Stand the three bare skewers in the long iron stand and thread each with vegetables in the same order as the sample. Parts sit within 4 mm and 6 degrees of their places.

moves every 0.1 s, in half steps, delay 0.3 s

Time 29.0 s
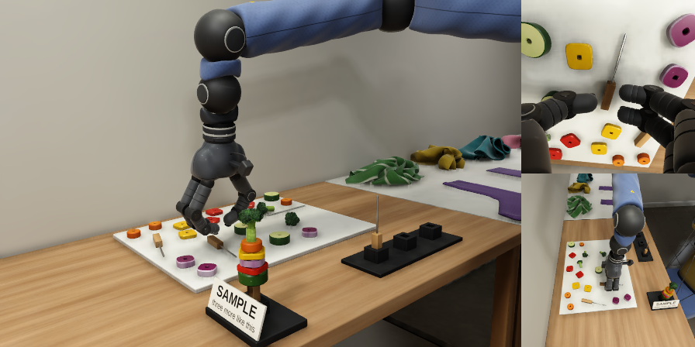C512 R477574468493599512424502436024t500476659i515522660m485523660e572466513

R496536499500504500500e489494489
R497538498e487486484
R500532497e491486488
R501524496e493486489
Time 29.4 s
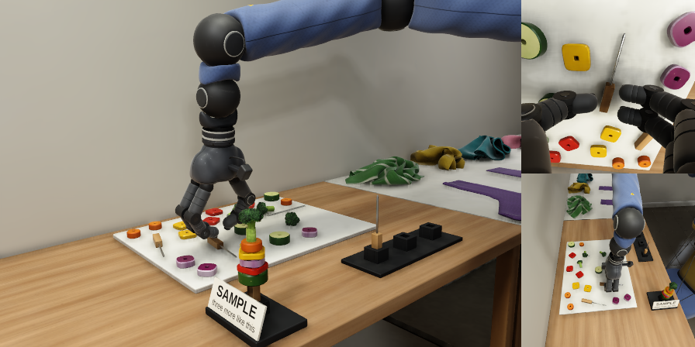C512 R476577468493599512423503436024t500476659i515522660m485523660e572465512

R501516498e495494493
R501506498i500501501e498500499
Re497502498
hold
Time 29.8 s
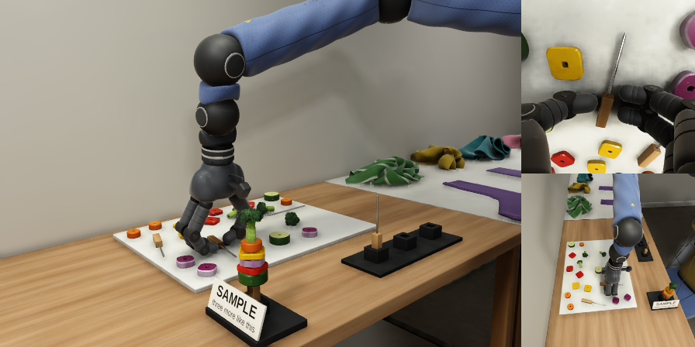C512 R476584468493599512422503437024t500476659i515521659m485523660e569461509

Rt500505500i500498503m500495500
Ri500497502
Rt500505500m500495500
Rt500504500i500497502m500494500
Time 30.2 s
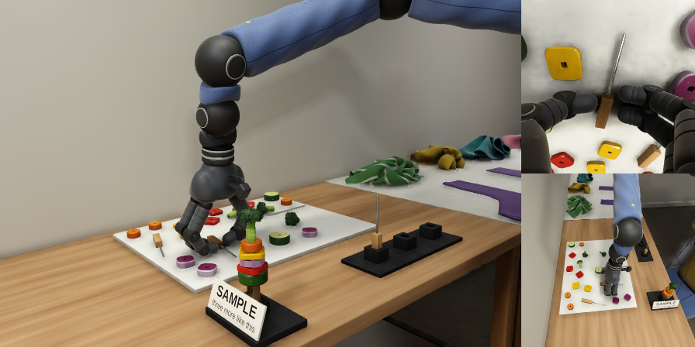C512 R476584468493599512422502437023t500476659i515521658m485523660e569460508

Rt500503500i500497502m500495500
Rt500503500i500497502m500494500
Rt500504500i500497502m500494500
Rt500499499i500500501m500500499
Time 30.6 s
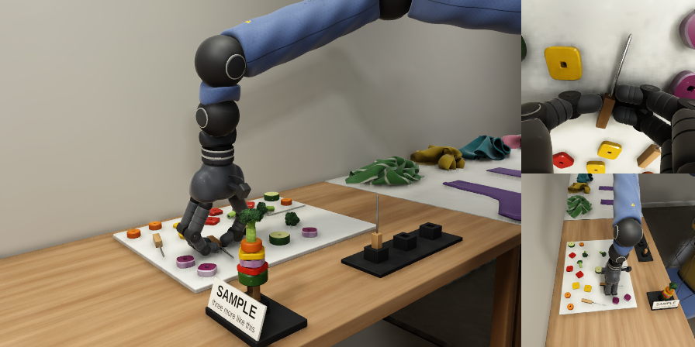C512 R476584468493599512422502437012t500482659i515517658m485516661e569460508

Rt500501498m500498498
Rt500504497i500499500m500496497
Rt500507496i500497499m500494497
Rt500506497
